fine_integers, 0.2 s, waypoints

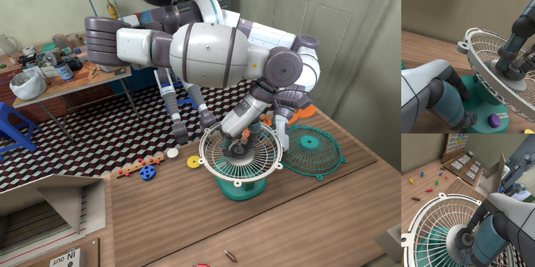R 816 -4 974, 1 0 -100, -1 -100 0, 31, tips 19 22 153, 22 91 155, 9 55 78. L 791 66 859, -10 -80 -60, -99 1 15, 19, tips 21 -31 153, 22 -86 155, 9 -54 93. Base. Camera 1143 -180 1454, -67 14 -73, 35 93 -13
81613,-419,97356,31383,-220,139,3095,1883,2175,15315,2190,9073,15452,860,5547,7824,79094,6637,85904,16769,-15756,6813,1858,2111,-3092,15337,2244,-8556,15472,877,-5424,9325,0,0,0

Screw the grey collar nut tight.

81813,-360,97458,31399,740,8,3110,1972,2253,15307,2191,9222,15451,860,5549,7814,79238,6763,84623,16938,-15631,6494,2692,2123,-3080,15340,1638,-10084,15585,874,-5420,9332,2,13,-2
